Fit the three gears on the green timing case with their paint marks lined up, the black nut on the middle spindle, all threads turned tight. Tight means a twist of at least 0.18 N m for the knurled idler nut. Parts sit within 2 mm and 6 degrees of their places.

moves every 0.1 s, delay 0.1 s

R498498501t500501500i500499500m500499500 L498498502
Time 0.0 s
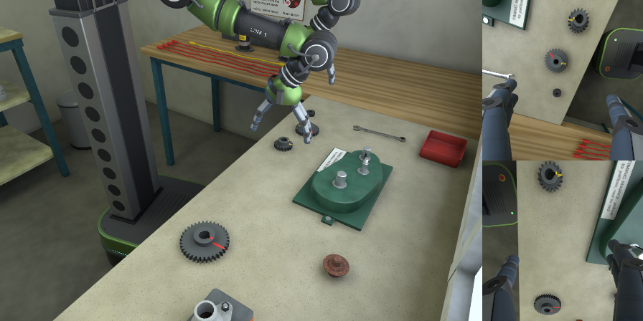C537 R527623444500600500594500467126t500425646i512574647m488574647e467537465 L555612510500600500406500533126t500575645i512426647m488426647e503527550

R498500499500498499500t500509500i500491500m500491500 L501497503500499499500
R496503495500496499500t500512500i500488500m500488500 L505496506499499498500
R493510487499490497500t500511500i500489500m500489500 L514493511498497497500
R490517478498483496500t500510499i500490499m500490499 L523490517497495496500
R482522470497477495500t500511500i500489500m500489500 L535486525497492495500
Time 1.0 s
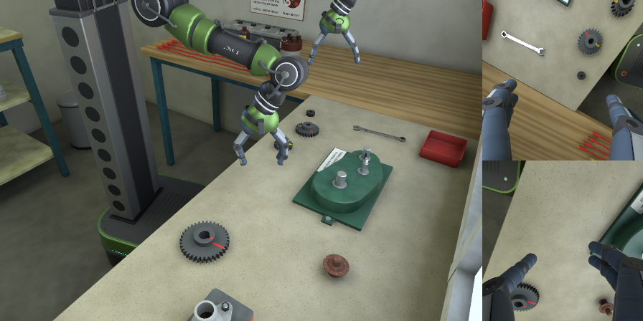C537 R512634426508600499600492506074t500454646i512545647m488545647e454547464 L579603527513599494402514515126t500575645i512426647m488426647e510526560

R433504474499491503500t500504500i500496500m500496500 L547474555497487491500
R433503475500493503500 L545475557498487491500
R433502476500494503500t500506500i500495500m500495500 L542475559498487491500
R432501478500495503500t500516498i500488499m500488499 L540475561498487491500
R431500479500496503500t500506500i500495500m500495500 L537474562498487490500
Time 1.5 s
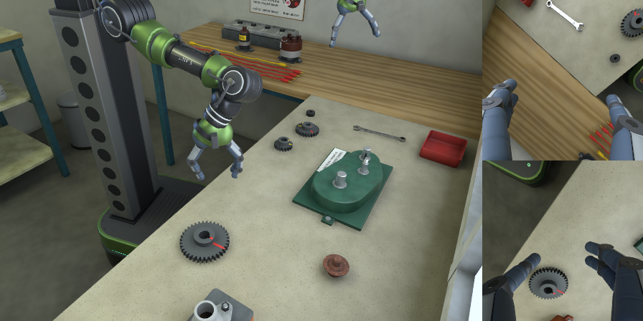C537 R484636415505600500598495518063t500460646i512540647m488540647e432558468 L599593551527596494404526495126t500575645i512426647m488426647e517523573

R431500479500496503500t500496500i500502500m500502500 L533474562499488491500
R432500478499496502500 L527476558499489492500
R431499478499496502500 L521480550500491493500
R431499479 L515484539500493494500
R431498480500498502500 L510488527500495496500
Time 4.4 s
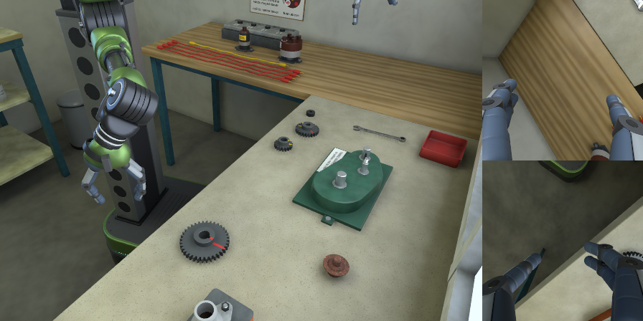C537 R434635394500600500596500528063t500459645i512540647m488540647e415563477 L622580579541591499411540476126t500575645i512426647m488426647e528520587

B547503500
B550503500
B550503500
B549503501
B546502501
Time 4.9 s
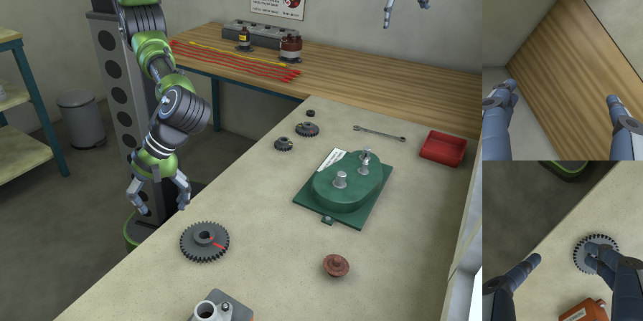C537 R461636387500600500596500528064t500459645i512540647m488540647e440563470 L649581571541591499411539476126t500575645i512426647m488426647e552521580

B542502500
B535502500
B528502500
B519501500
B510501500
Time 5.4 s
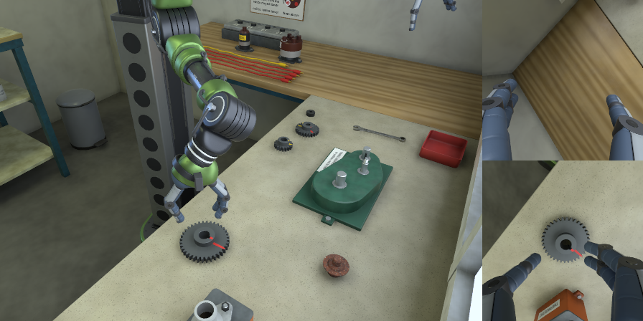C537 R479636382500600500596500528064t500459645i512540647m488540647e460564465 L667581566540591499411539476126t500575645i512426647m488426647e572521574

R497499501
hold
hold
hold
hold
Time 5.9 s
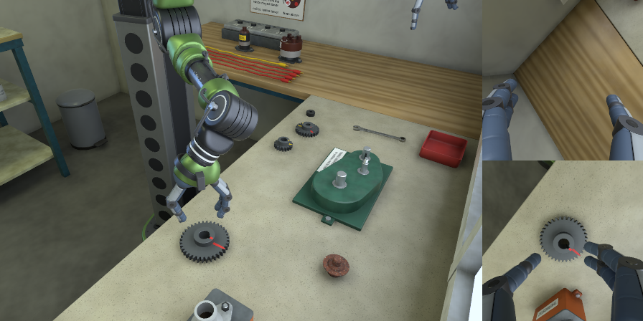C537 R480635382500600500596500528064t500459645i512540647m488540647e462564464 L668580566541591499411540476126t500575645i512426647m488426647e574521574

hold
hold
hold
hold
R498504500
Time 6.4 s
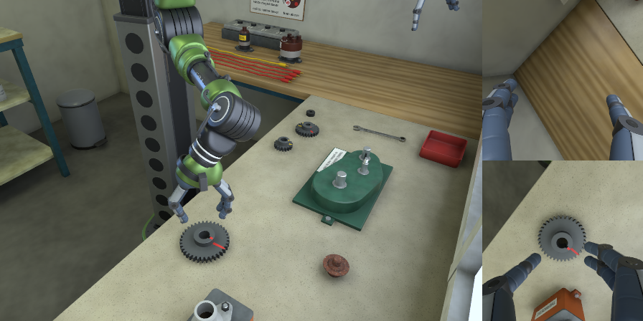C537 R481636381500600500596500528064t500459645i512540647m488540647e463564464 L669581566541591499411539476126t500575645i512426647m488426647e575521574

R499510500500500499500
R499520499
R498528499501500498500t500503500i500497500m500497500
R498532500t500506500i500495500m500495500
R498530500500500498500t500503500i500497500m500497500
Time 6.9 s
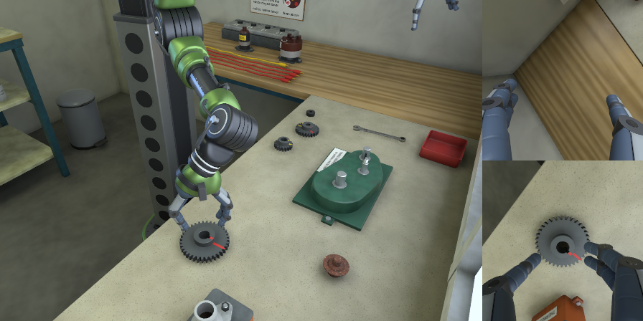C537 R480643381501600501596499528061t500460645i512539647m488539647e463563462 L669581566541591499411539476126t500575645i512426647m488426647e575521574

R498523500t500510500i500490500m500490500
R498516500t500512500i500488500m500488500
R499510500t500512500i500488500m500488500
Rt500505499i500496499m500496499
R499503501t500513495i500491497m500490497
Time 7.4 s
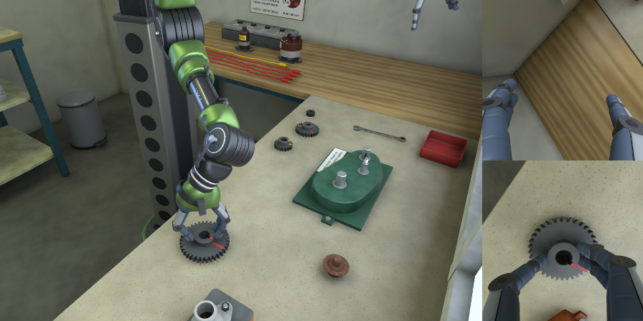C537 R480651381503600500596497528041t500471646i512528647m488529647e464563460 L668581566541591499411539476126t500575645i512426647m488426647e575521574

R499503501t500523491i500484495m500482495
Rt500525490i500481494m500480494
Rt500526490i500480494m500479493
Rt500525491m500478494
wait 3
R500500501
R500497501
R500493501
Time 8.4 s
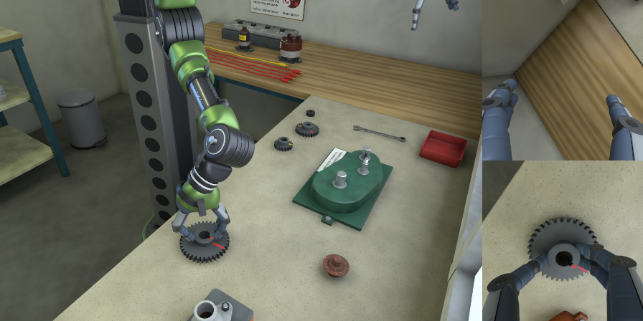C537 R480652381503600500596497528038t500473644i512527646m488528646e464563459 L669581566541591499411539476126t500575645i512426647m488426647e575521574

R501486502500499500500
R505478502500498500500
R513469506500495500500
R522461511500491500500
R534461517499486500500
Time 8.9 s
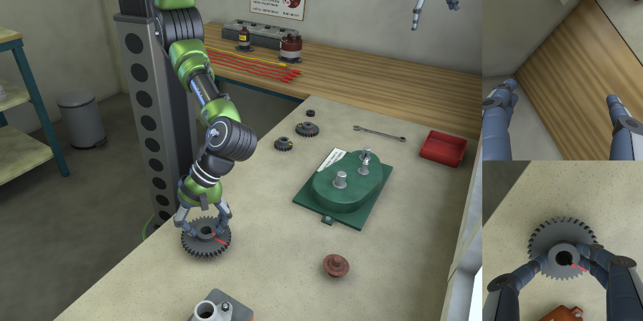C537 R482647382502600501595497531038t500473644i512527646m488528647e464563462 L669581565541591499411539476126t500575645i512426647m488426647e575521574

R544464521499482500500
R552472524500480500500
R556477525500478500500
R557482527500477500500
R558484527500477499500
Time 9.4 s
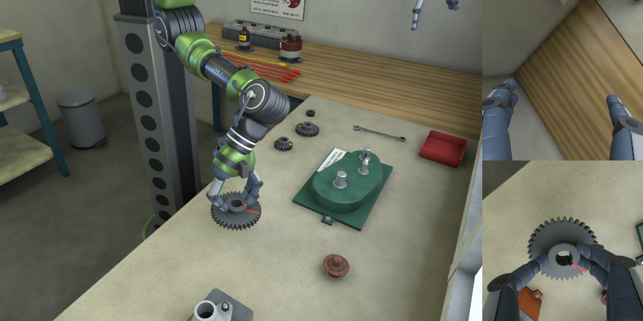C537 R498635389502600501586498551038t500473644i512527646m488528647e463564467 L669581566541591499411539476126t500575645i512426647m488426647e575521574

R559485527500477499500
R559485527500477499500
R559486527500477499500
R559486527500476499500
R560486527500476499500
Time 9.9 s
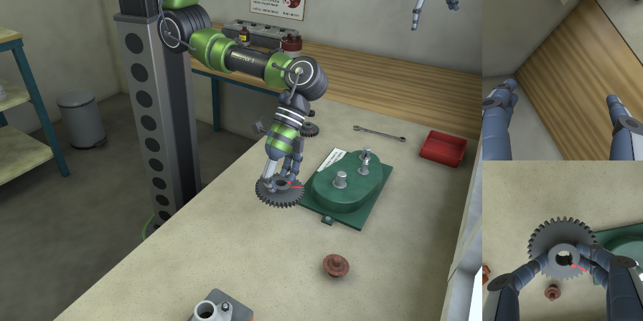C537 R523630400501600501564499577038t500473644i512527646m488528647e467563466 L669581566541591499411539476126t500575645i512426647m488426647e575521574

R559488527500476500500
R558491527500477500500
R555495526500479499500
R549498523501481499500
R540501519501484499500
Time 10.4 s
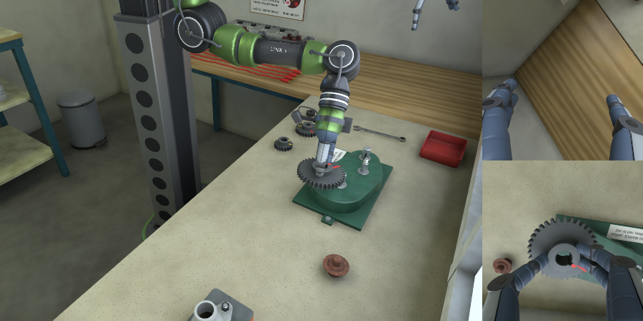C537 R551626413500600500531499595038t500473644i512527646m488528647e477562464 L669581566541591499411539476126t500575645i512426647m488426647e574521574

R528501513500488499500
R518501509500492499500
hold
R503497502
Rm500477492
